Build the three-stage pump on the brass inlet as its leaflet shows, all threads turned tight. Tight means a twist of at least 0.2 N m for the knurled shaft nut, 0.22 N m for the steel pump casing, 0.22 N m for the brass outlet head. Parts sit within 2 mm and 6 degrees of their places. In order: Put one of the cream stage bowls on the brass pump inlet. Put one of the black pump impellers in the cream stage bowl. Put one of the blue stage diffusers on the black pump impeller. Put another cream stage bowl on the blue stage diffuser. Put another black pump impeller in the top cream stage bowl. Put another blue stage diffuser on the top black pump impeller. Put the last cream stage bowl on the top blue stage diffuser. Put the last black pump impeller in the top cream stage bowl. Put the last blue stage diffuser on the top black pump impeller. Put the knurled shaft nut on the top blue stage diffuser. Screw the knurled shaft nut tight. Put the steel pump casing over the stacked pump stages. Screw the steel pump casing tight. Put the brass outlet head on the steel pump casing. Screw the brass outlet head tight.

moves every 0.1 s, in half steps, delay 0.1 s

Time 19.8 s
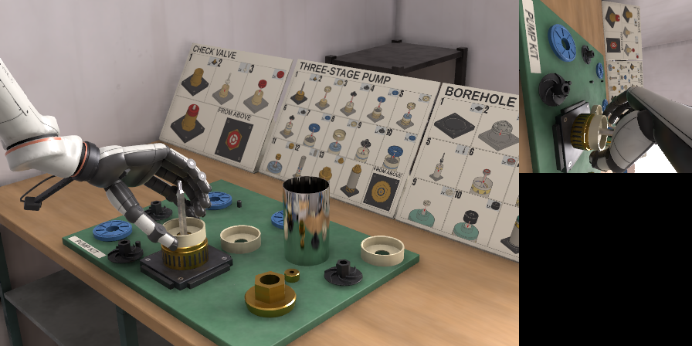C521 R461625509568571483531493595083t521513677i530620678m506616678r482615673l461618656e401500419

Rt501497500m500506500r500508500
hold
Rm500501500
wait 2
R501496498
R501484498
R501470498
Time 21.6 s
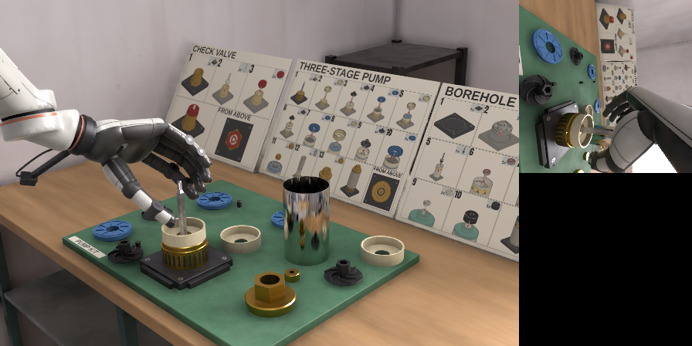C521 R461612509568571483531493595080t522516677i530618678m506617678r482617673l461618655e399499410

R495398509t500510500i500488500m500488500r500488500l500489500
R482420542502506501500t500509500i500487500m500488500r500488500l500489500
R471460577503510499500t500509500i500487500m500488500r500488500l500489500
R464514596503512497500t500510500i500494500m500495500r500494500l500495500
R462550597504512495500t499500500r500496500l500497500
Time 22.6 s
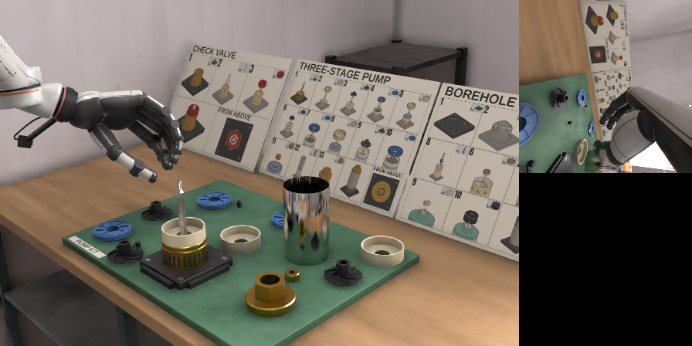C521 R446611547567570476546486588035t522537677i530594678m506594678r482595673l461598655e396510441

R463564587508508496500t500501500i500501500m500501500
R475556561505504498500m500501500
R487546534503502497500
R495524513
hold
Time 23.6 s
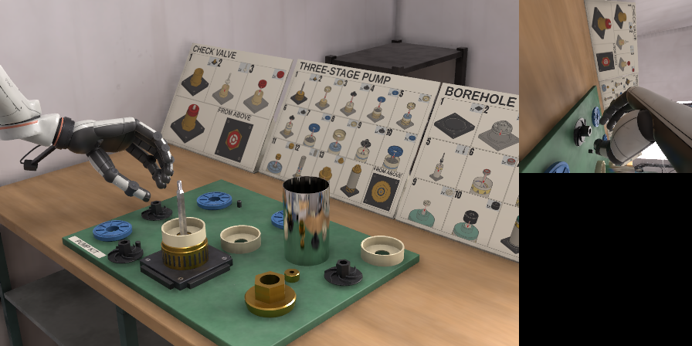C521 R439629565568569474551481584034t522539677i530594678m506594678r482595673l461598655e391530464

R501532498
R501524498
R501514496
R501504498
hold
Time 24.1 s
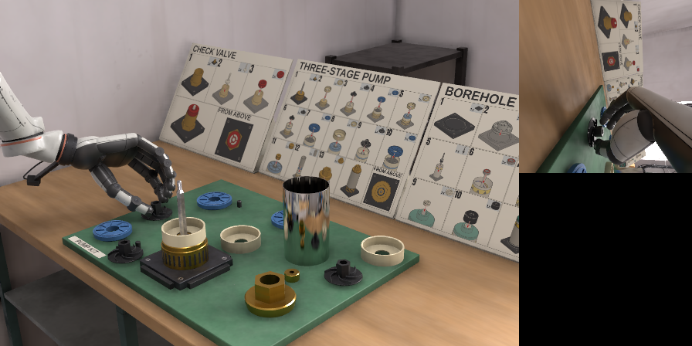C521 R439636565568569475551481584034t522539677i530594678m506594678r482595673l461598655e390533467

R499498497
hold
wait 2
Rt500505500i500494500m500495500r500494500l500494500
Rt500511500i500488500m500489500r500488500l500488500
Rt500512500i500488500m500488500r500489500l500488500
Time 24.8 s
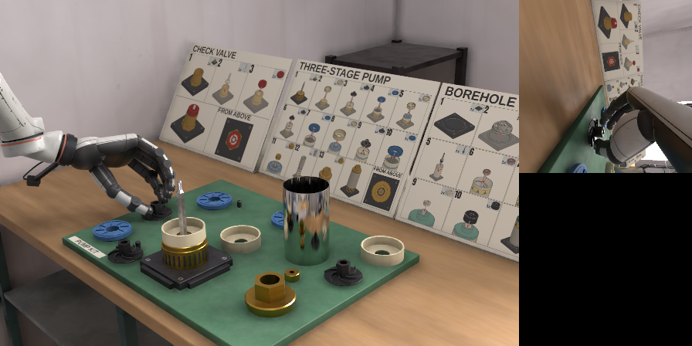C521 R439637565568569475551481584028t521542677i530591678m506591678r482591673l460595655e390533467

Rt500503499i500498499m500499500r500495499l501494500
Rt501509497i500495498m500501499r500497500l501497500
Rt502517494i499491496m500499498
Rt502520493i499488496m500496498r500499500
Rt503517495
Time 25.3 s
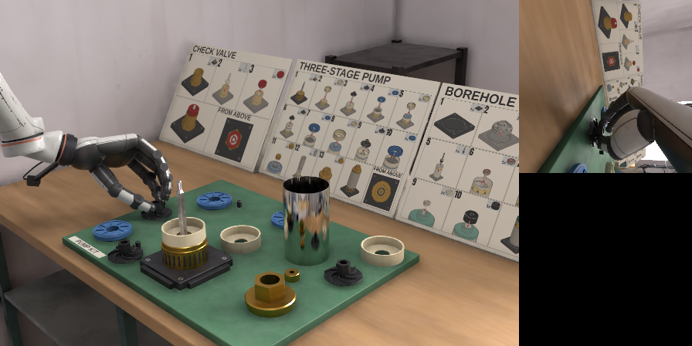C521 R439637565568569475551481584014t521550676i530586678m506585677r482582673l461585655e390533467

Ri499485495m500498499r500499500l500499500
Ri499484495
Rt504516495m500498500l500499500
hold
hold
Ri499483495r500499500l500499500
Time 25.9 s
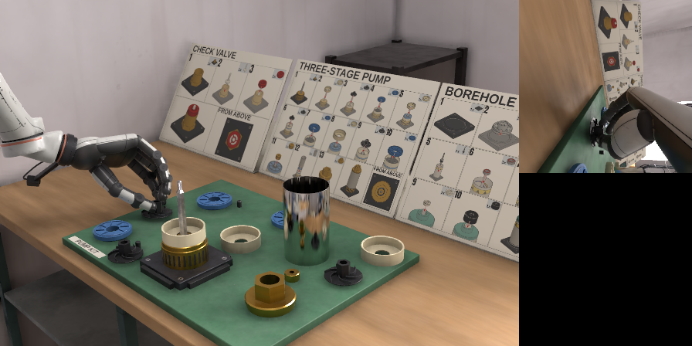C521 R439637565568569475551481584010t520552675i530587679m506580675r482581673l461583655e390533467

R501490498
R501476498
R500450494
R502420488t505517495i499482494m500499500r500499500l500499500
R513408466500498500500
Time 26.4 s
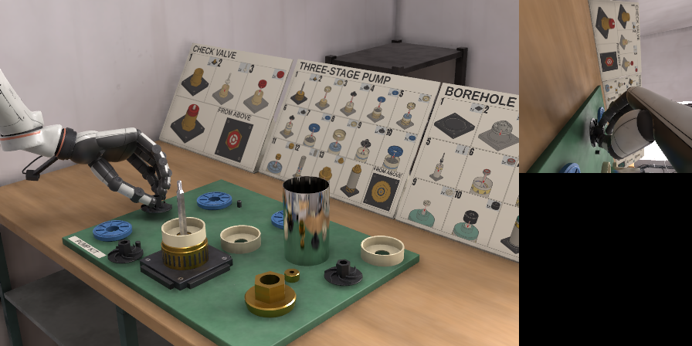C521 R439632565568569475551481584010t520552675i530587679m506580675r482580673l461582655e391531465

R525414433500494500500
R534426408499494502500
R540428400500494500500
R540432400498494499500
R539434397498494499500
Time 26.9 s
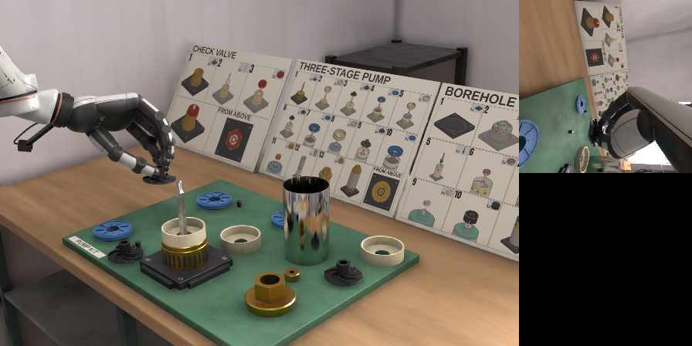C521 R446610547569569479546480587009t521552676i531587679m506579675r482579673l461582655e395511443

R540434400497496501500
R540434400497496501500
R541436398500496500500
R538442399500496500500
R531468418498496499500
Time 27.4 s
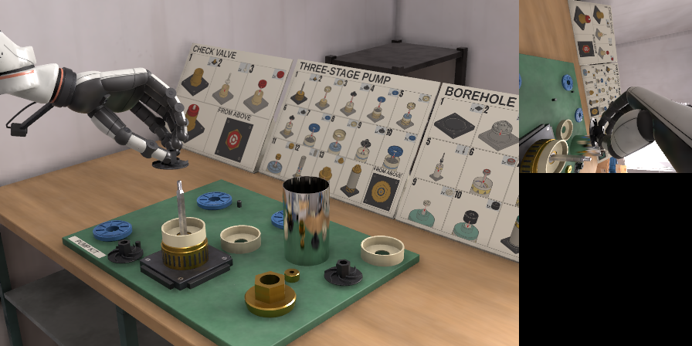C521 R457592520570569484539480590009t521552676i531587679m506579675r482579673l461582655e398498409

R519510454t506517495i498481494
R509530482
R504520495
hold
Rt505516495i498484494
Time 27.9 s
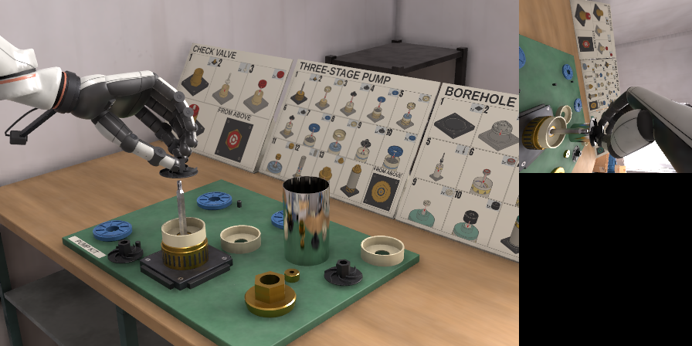C521 R461592509571569485537481591010t521551676i531586679m506579675r482579673l461581655e397497397

Rt505515495
R501500498t505514496m500501501
R501506498503500499500t505515495i498483494
R499510497503500497500t505516495
R499510497503500497500
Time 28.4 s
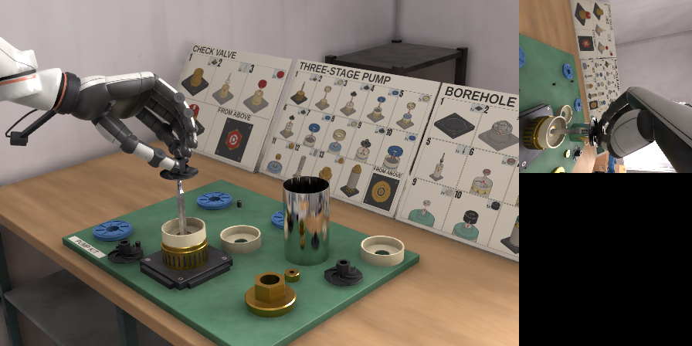C521 R461593508571569486538480590011t522551676i530586679m506580676r482579673l461581655e397497398

R499510497503500497500
R499510497503500497500
R499512497
R499510497
R501510498
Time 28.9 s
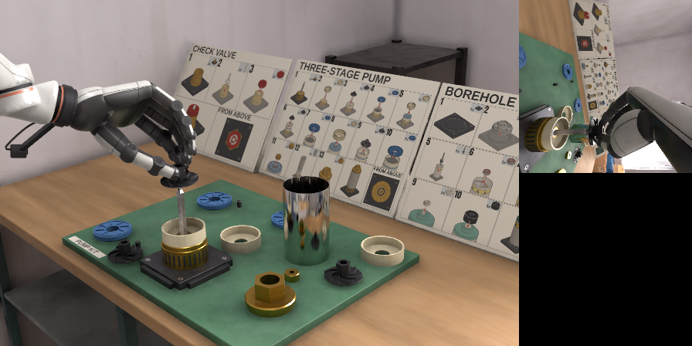C521 R461596508573567487537477590011t523551676i530586679m506580676r482579673l461581655e397497400

R501510498t503516495
R501510498
R501510498
R501510498
R501510498
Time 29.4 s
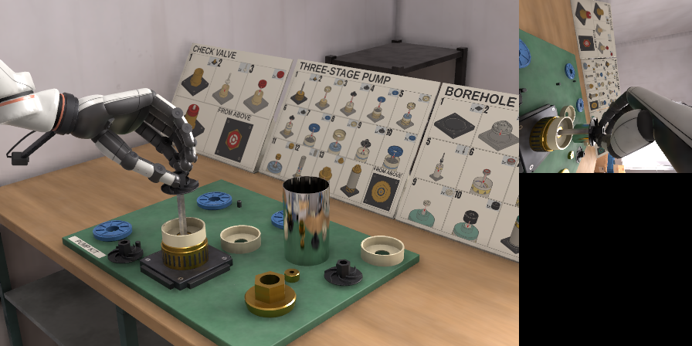C521 R461599508573567487537477590011t522551676i530586679m506580676r482579673l461581655e398498402

R501510498
R501510498
R501510498
R501508498
hold
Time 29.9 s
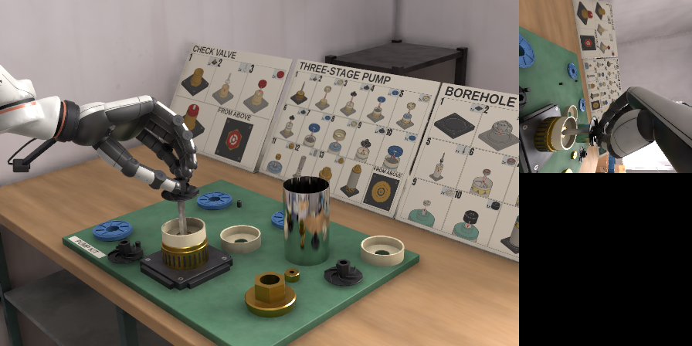C521 R461602508573568487537477590011t522551676i530586679m506580676r482579673l461581655e398498404

hold
R501518498
R501540498
R501554498
R501556498
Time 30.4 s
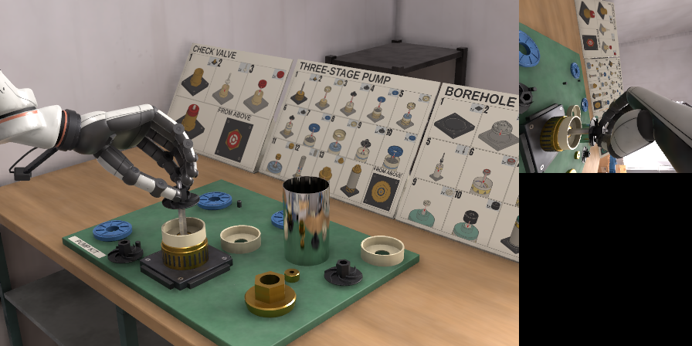C521 R461607508573568487537477590011t522551676i530586679m506580676r482579673l461582655e398498408

R501550498
R501544496t504515495m500498498
R501530496
R501516498
R501512498t504517494i499482494
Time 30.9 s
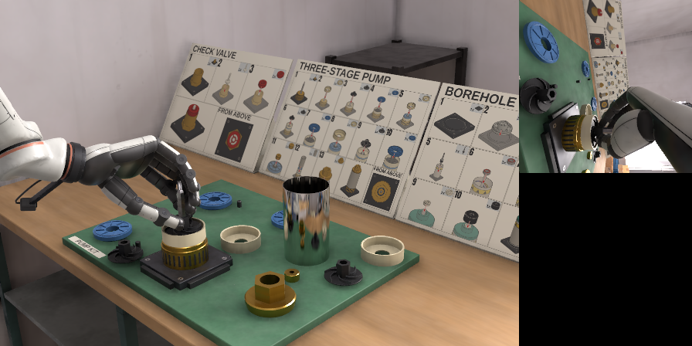C521 R461620508573568487537477590011t522551676i530586679m506581676r482579673l461581655e399500419

R501510498t504518494
R501506496
hold
hold
R501500498t502509498i500491498m500499500
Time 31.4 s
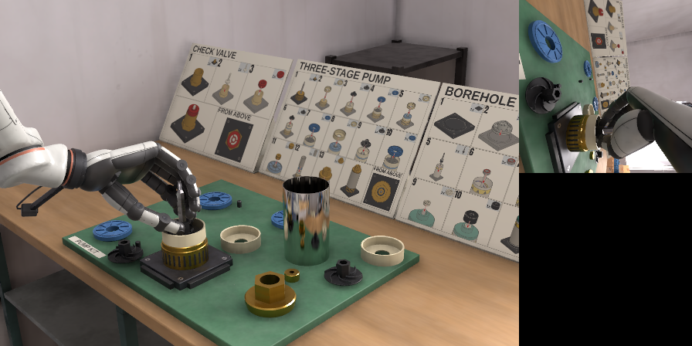C521 R461622508573568487537477590011t521551676i530586679m506581676r482579673l461581655e399501421

Rt500499500i500499500m500499500
R502498501i500501500m500501500r500501500l500501500
R502492501t500499500i500502500m500502500r500502500l500502500
R503478499t500499500i500502500m500503500r500503500l500503500
R501458498t500498500i500503500m500503500r500504500l500504500
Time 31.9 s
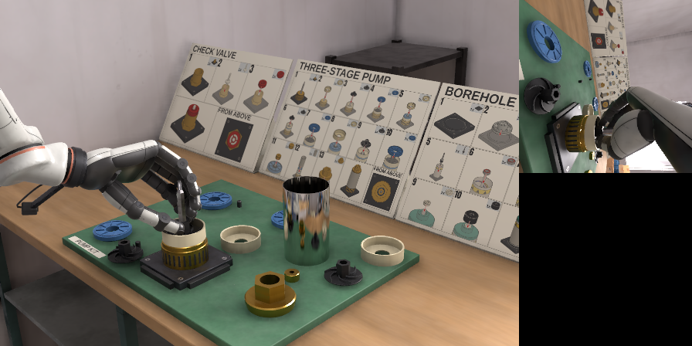C521 R461620509573568487537477590017t521548676i530589679m505583676r482581673l461583655e399501419

R501432498t500491499i500507499m500509500r500511500l501510500
R501410498t500486500i500511499m500515501r500515500l498518500
R501394503500500500500t500483500i500514499m500519501r500520500l500516500
R503390514500498500500t500483501i500515500m500519502r500513500l501517500
R505422549496496500500t501482500i500516500m500518501r500515500l501518500
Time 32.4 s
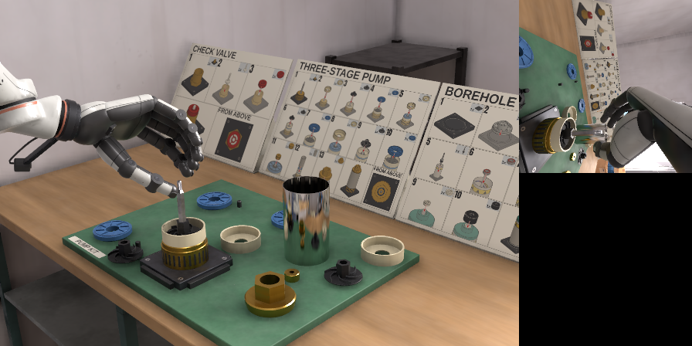C521 R461598510573567488536477590050t521531676i530603678m505602677r482601673l461603655e398498405

R511468583494494500500t501483500i500516500m500517500r500517500l500520500
R515514604494490500500m500510500r500516500
R513544603494490500500t500494500l500505499
R511556600494488500500l500501499
R513558603496488500500l499503499
